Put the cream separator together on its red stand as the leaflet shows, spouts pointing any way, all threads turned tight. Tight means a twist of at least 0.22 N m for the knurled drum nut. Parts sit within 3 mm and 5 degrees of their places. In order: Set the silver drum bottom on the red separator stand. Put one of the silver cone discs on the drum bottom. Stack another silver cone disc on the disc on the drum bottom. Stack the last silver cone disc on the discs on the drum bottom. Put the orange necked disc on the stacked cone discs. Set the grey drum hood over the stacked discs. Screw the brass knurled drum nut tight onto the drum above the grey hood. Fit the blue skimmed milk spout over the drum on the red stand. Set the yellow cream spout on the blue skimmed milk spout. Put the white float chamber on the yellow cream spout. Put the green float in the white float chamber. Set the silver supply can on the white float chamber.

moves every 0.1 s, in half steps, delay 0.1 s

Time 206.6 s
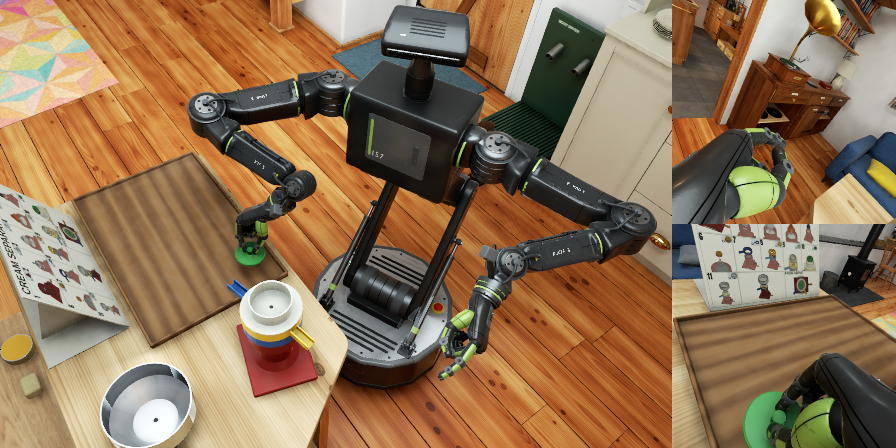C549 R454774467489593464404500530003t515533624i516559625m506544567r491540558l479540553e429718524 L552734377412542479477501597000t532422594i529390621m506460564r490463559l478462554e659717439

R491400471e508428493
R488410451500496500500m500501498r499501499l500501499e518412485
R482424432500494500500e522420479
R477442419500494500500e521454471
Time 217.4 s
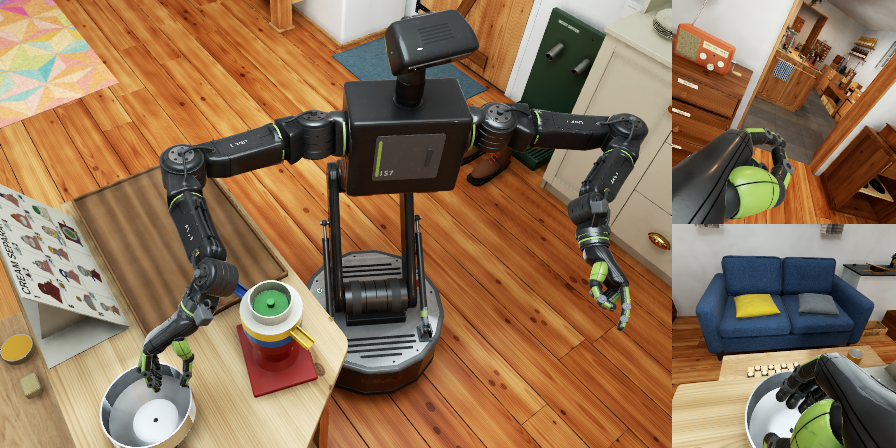C549 R423751365505584446401499488034t515523624i521571625m504571625r487572622l472574609e424710468 L633734399443542430423501563000t532422594i529390621m506460564r490463559l478462554e682717513

R397528495496516500500e498510501
R399534494497514499500e502510495
R408540495497514499500
R423546495496512500500
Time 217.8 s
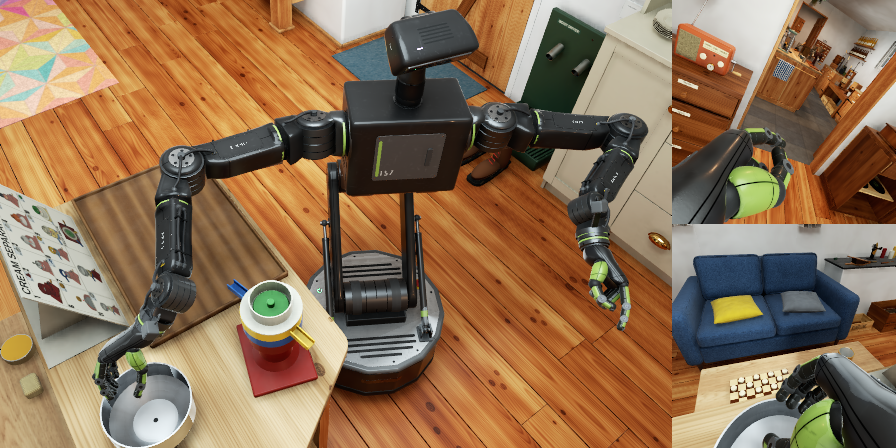C549 R403758363501583444400500498034t515522624i521571625m504571625r487572622l472574609e424711468 L633734399443542430423501563000t532422594i529390621m506460564r490463559l478462554e682717513

R450550498497508499500
R476542499
R494520500
hold
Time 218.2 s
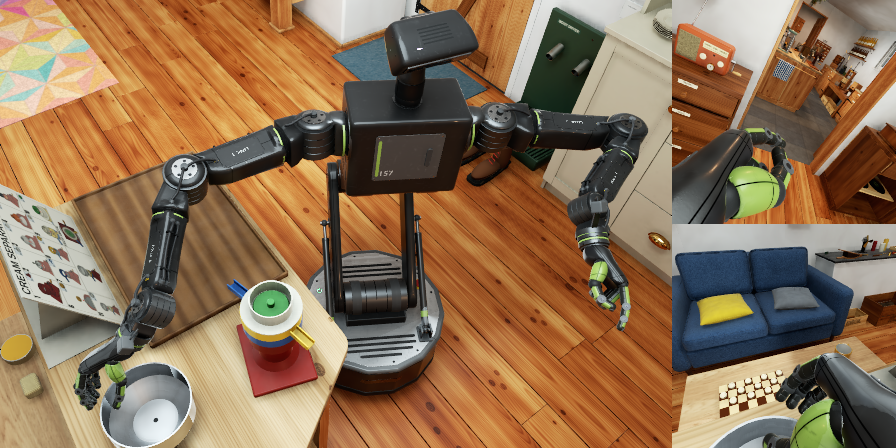C549 R393768363499582443400501502034t515522624i521571625m504571625r487572622l472574609e426714465 L633734399443542430423501563000t532422594i529390621m506460564r490463559l478462554e682717513

R503496503
hold
R497502503
R488514509498502501500
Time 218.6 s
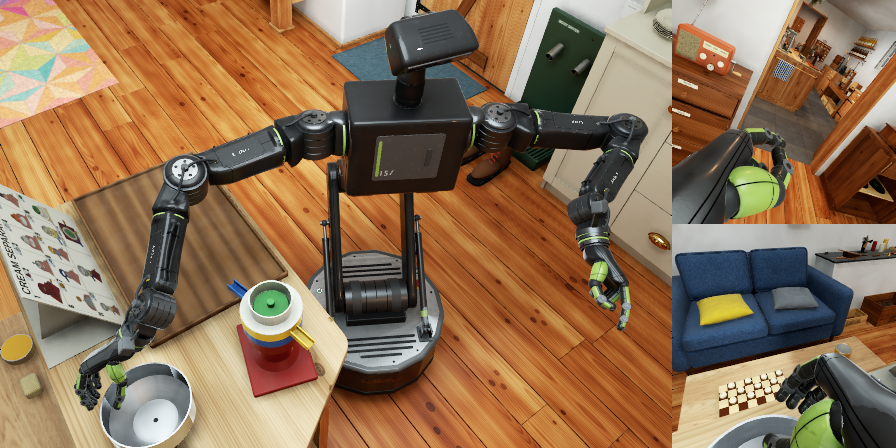C549 R393768363499582443400500503034t515522624i521571625m504571625r487572622l472574609e426715465 L633734399443542430423501563000t532422594i529390621m506460564r490463559l478462554e682717513

R484526513
R487534510
R493536505
R501538502501500502500
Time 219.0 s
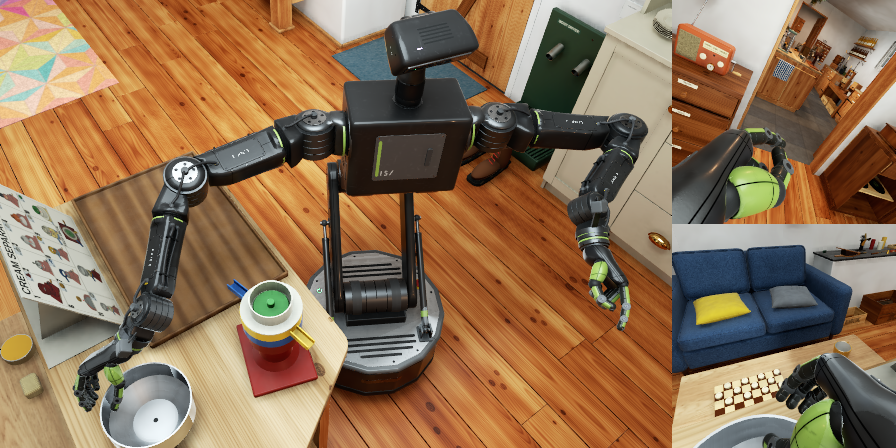C549 R390775365498582442400500503034t515522624i521571625m504571625r487572622l472574609e425717465 L633734399443542430423501563000t532422594i529390621m506460564r490463559l478462554e682717513

R503534501
R501526502
R499516503
hold
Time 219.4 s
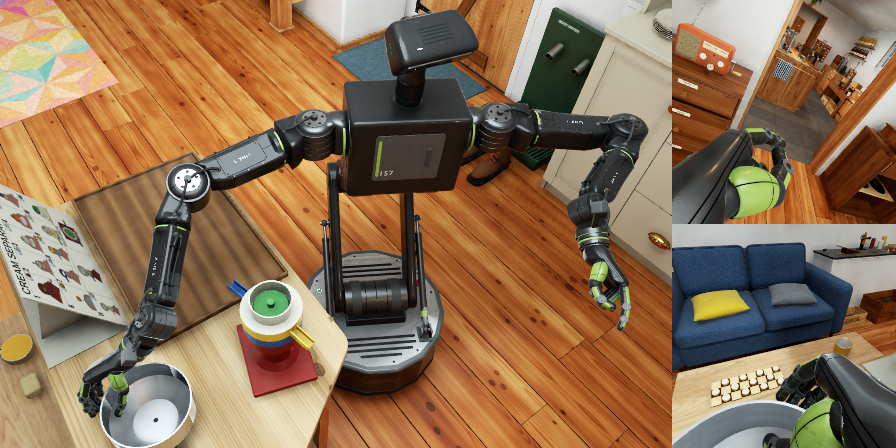C549 R390782364498582443400500503034t515522624i521571625m504571625r487572622l472574609e427719463 L633734399443542430423501563000t532422594i529390621m506460564r490463559l478462554e682717513

hold
Rt500503500i500497500m500497500r500496500l500496500
Rt500505500i500496500m500496500r500495500l500494500
Ri500496500m500496500r500495500
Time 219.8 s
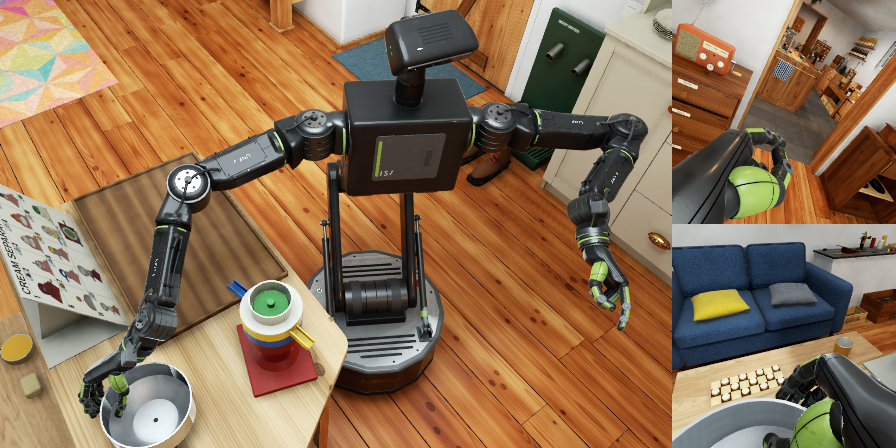C549 R390782365498582443400500503031t515524624i521570625m504570625r487570622l472572609e427720463 L633734399443542430423501563000t532422594i529390621m506460564r490463559l478462554e682717513

R501498502t500504500i500496500m500496500r500495500l500495500
Rt500504500i500496500m500496500r500495500l500495500
Rt500504500i500496500m500496500r500495500l500495500
Rt500504500i500496500m500495500r500495500l501495500
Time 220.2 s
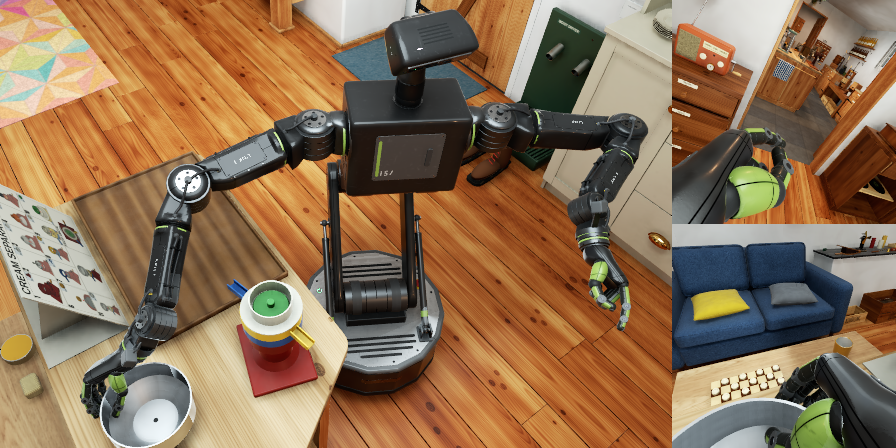C549 R390783365498582443400499503021t515529624i521565625m504565625r487564622l472565609e427720463 L633734399443542430423501563000t532422594i529390621m506460564r490463559l478462554e682717513

Rt500504500i500496500m500495500r500495500l501495500
Rt500504500i500496500m500495500r500495500l500495500
Rt500504500i500496500m500495500r500495500l500495500
Rt500504500i500496500m500495500r500495500l500495500
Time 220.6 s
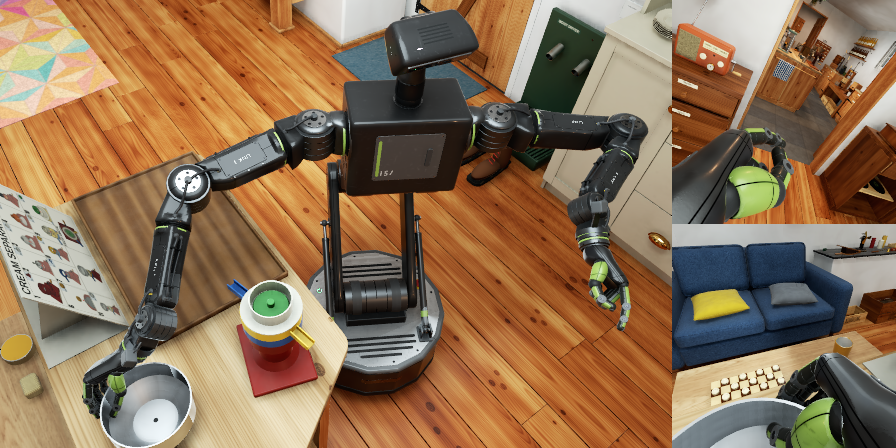C549 R390783365498582443400499503011t515534624i521560625m504559625r487558622l472559609e427720463 L633734399443542430423501563000t532422594i529390621m506460564r490463559l478462554e682717513

Rt500504500i500495500m500495500r500495500l500495500
Rt500504500i500495500m500495500r500495500l500496500
Rt500504500i500495500m499500500r500499500
Rt499504500i500495500m500501500
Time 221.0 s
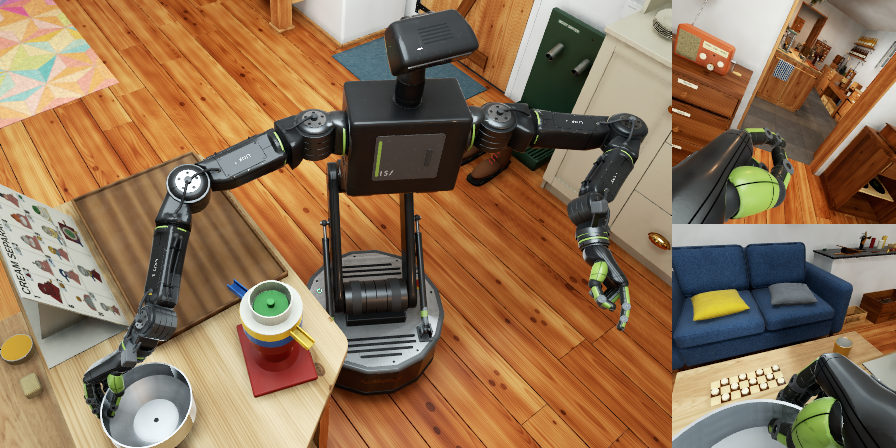C549 R390783365498582443400499503001t516538624i521555625m504554626r487553622l472554609e427720463 L633734399443542430423501563000t532422594i529390621m506460564r490463559l478462554e682717512

Rt501510496i500495498m500496498r500497499l500497500
Rt503523489i499488494m501491496r501495498
Rt505534480i499482489m501488494r501493497
R503496501t505534481r501493497
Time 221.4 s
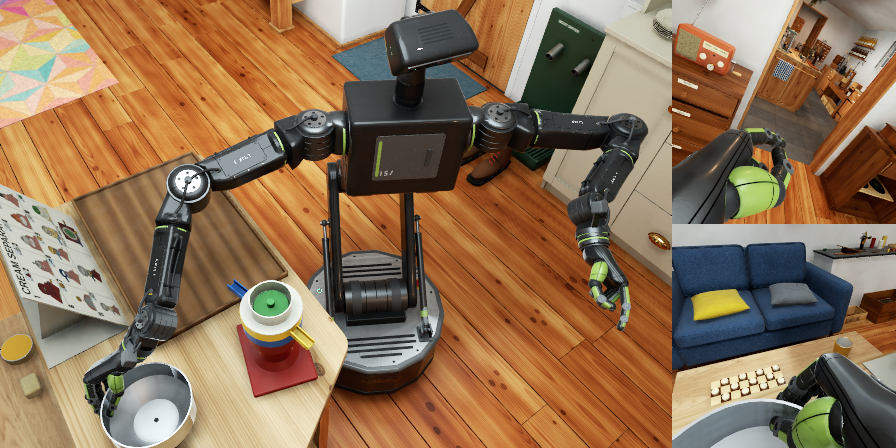C549 R390783365498582443400499503000t515541623i520552624m504553625r487552622l472550609e427720463 L633734399443542430423501563000t532422594i529390621m506460564r490463559l478462554e682717513

Ri499482491r501494497
R501484502499500492500m500489495
R499472503498500484500r501496498
R495458504499500475500r501497499
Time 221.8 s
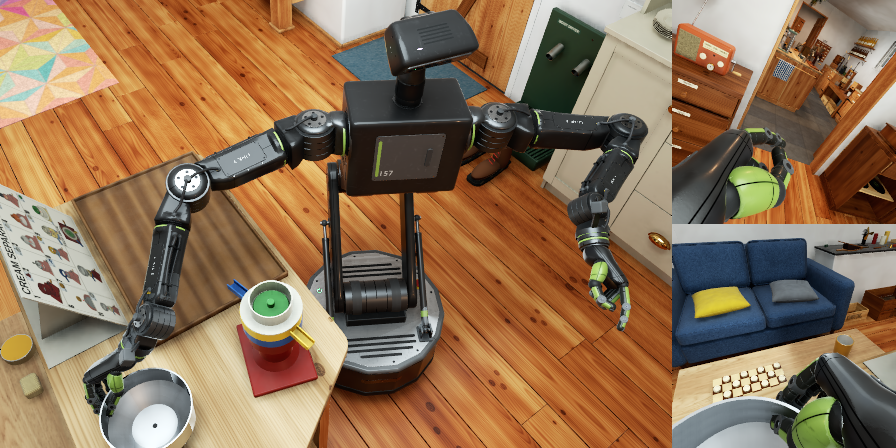C549 R390781364501582443400503503000t515542623i521552625m504553625r488550621l472550609e426720464 L633734399443542430423501563000t532422594i529390621m506460564r490463559l478462554e682717513

R495446504498500468500
R507422508499500475500e489470517 Le500502500
R524402517499498487500
R537392524499496496500
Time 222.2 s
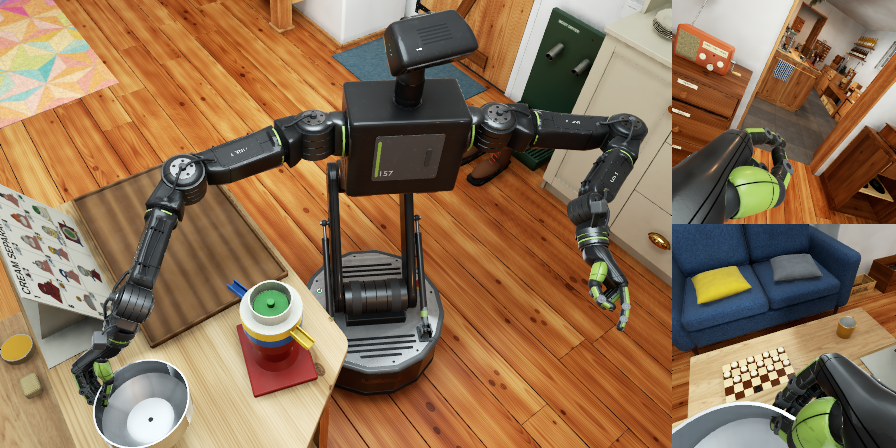C549 R392766366515580442402521503000t515541623i522551624m503553625r488551622l472550609e424714468 L633734399443542430423501563000t532422594i529390621m506460564r490463559l478462554e682717513

R544396530
R547400533499496498500
R550402534
R555404537499496498500
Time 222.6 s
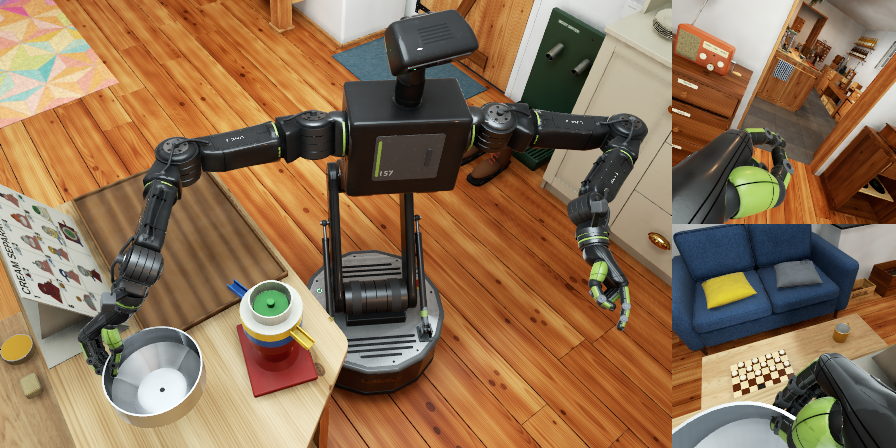C549 R400747372517580442402521501000t515541623i522551624m503553625r488551622l472550609e421711475 L633734399443542430423501563000t532422594i529390621m506460564r490463559l478462554e682717513

R558408540499496498500
R562414543499496498500
R565418546499494498500
R573430549
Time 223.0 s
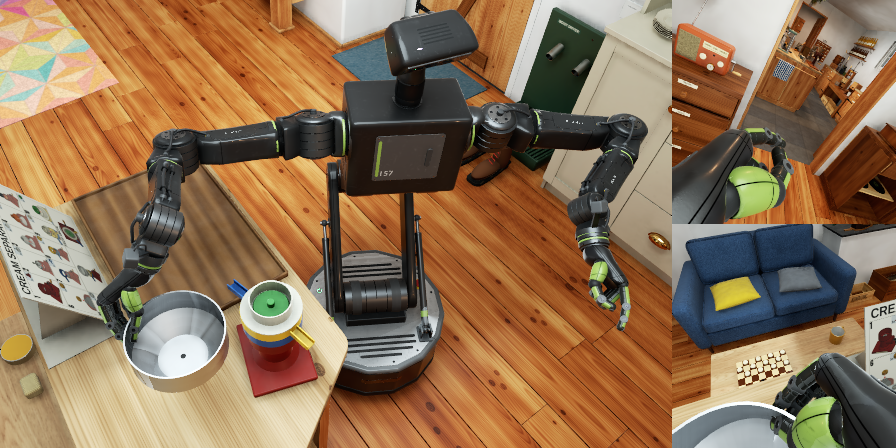C549 R413729380518580443402521498000t515541623i522551624m503553625r488551622l472550609e419709480 L633734399443542430423501563000t532422594i529390621m506460564r490463559l478462554e682717513

R580444553501494497500t506534481i498483491m502488494r500495498e498488511
R586458557501494497500e497490514
R590468560499494498500
R590480562
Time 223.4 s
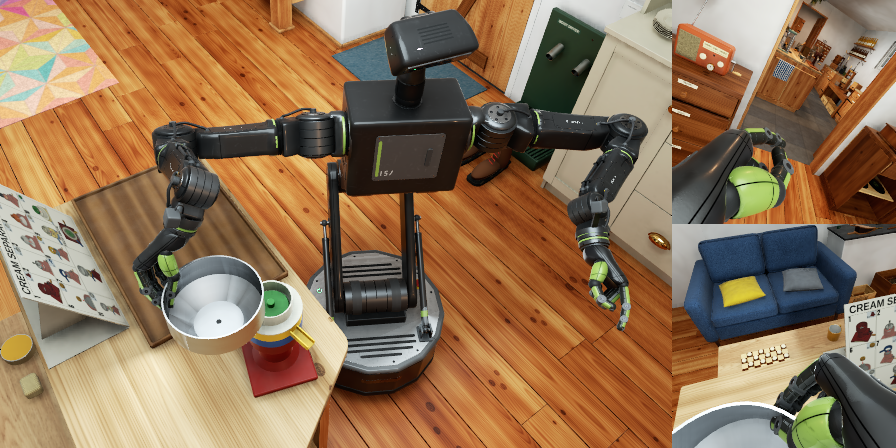C549 R430718391521580444402521494000t515541623i520551624m505554625r487551622l472550609e418707483 L633734399443542430423501563000t532422594i529390621m506460564r490463559l478462554e682717513

R587488559501496497500
R574494548501496497500
R558496538
R535498523501498497500
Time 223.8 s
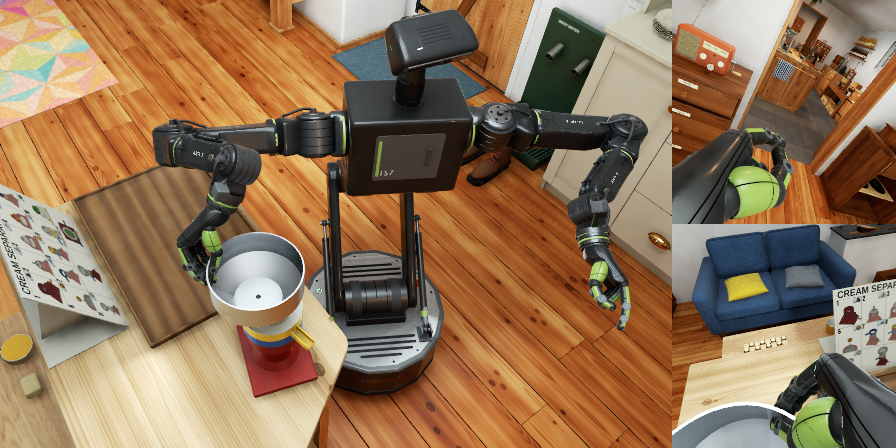C549 R447716403522580444403521491000t515541623i520551624m506554625r487551622l472550609e418707484 L633734399443542430423501563000t532422594i529390621m506460564r490463559l478462554e682717513

R514498508
hold
hold
R501496502499500496500
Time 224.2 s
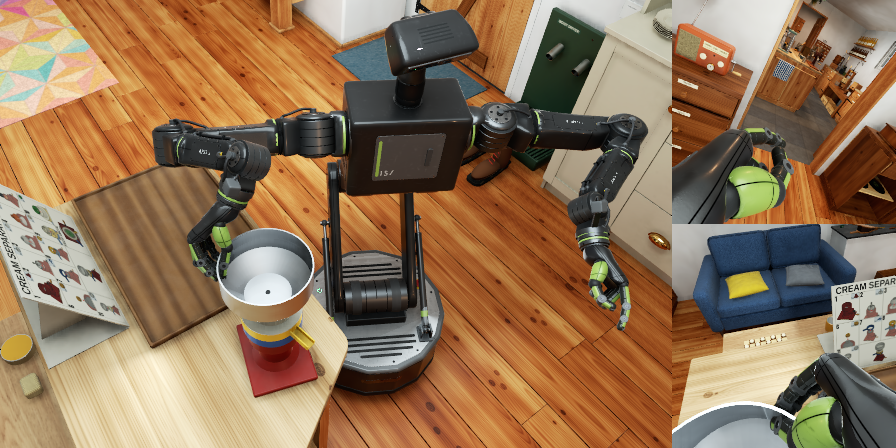C549 R450716404523580445403521490000t515541623i520551624m506554625r487551622l472550609e418706483 L633734399443542430423501563000t532422594i529390621m506460564r490463559l478462554e682717513

hold
R500500504500500496500t507534481i500483492m499487493r501494497
R502506510503500497500
R502510512505500496500
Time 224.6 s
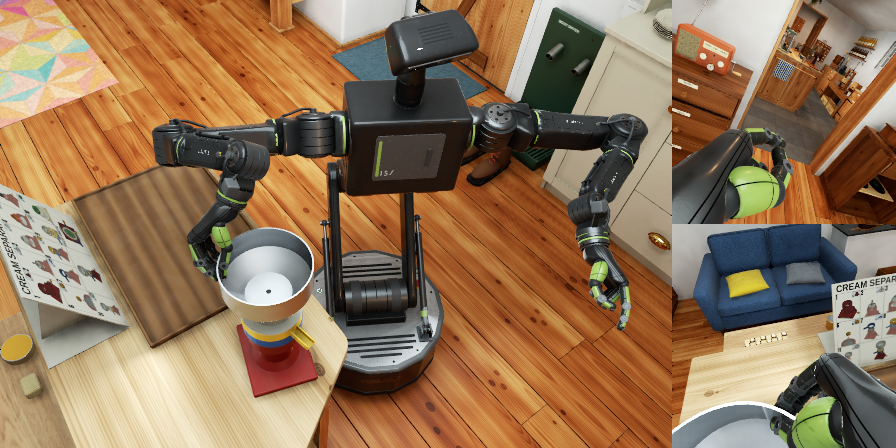C549 R450717405524580445403522490000t515541623i519552624m503553625r487550621l472550609e418707484 L633734399443542430423501563000t532422594i529390621m506460564r490463559l478462554e682717513

R502512510i500482491m503489494r501496498
R500512506
R500512504
R501510502
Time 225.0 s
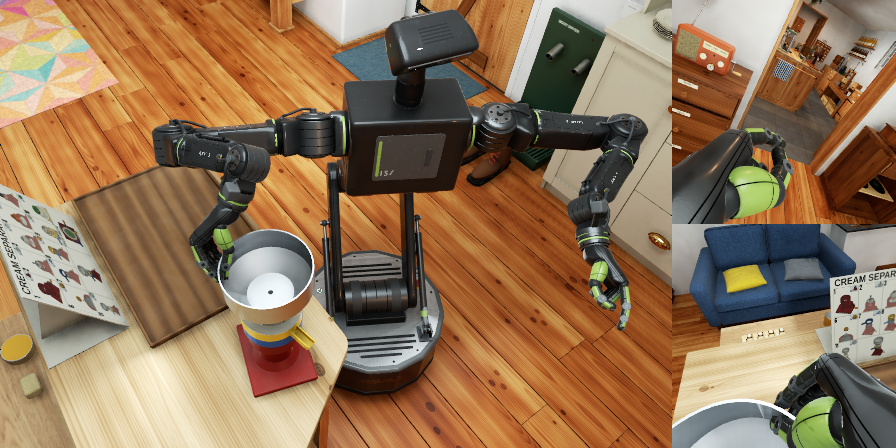C549 R451720406524581446403523491000t515541623i521552625m501553625r487549621l472550609e418708485 L633734399443542430423501563000t532422594i529390621m506460564r490463559l478462554e682717513

R501504502
hold
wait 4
R503496501
Rt506534481m503488494r501497499
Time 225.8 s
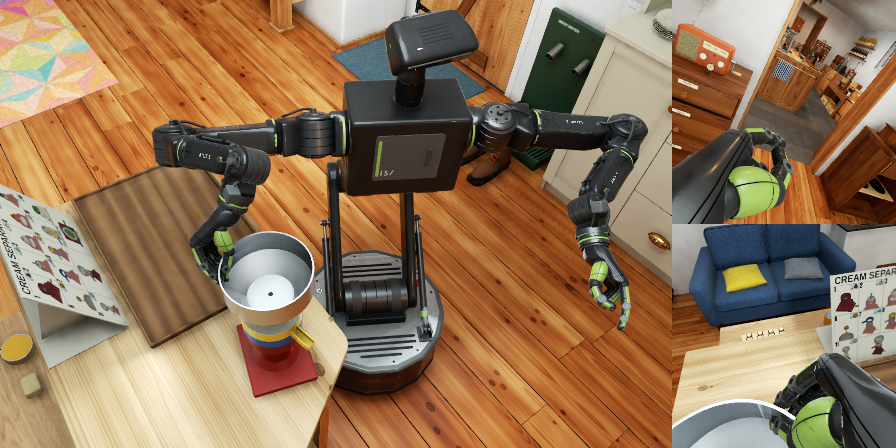C549 R451722406524581446403523491000t516541623i522552625m501553625r487549621l472550609e417708485 L633734399443542430423501563000t532422594i529390621m506460564r490463559l478462554e682717513

hold
hold
R502498506496500500500
R501498508494500502500
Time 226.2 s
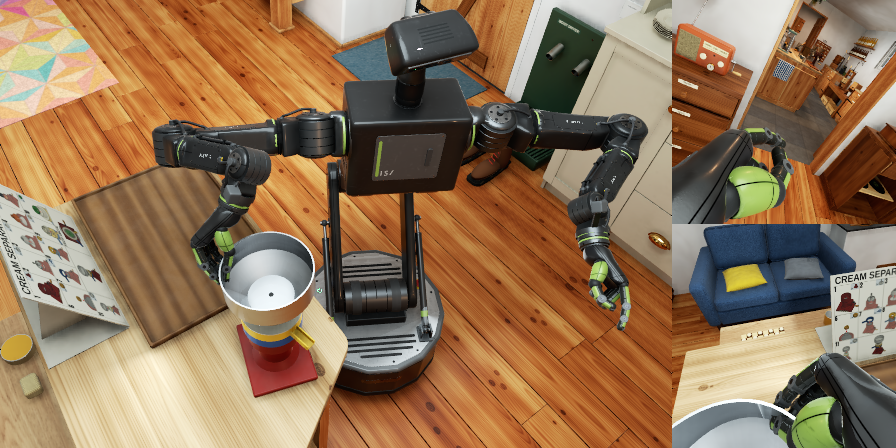C549 R451722406524581446403523491000t516541623i522552625m501553625r487550621l472550609e417708485 L633734399443542430423501563000t532422594i529390621m506460564r490463559l478462554e682717513

R500496506496500501500
R500496504t505534481m504487493
hold
hold
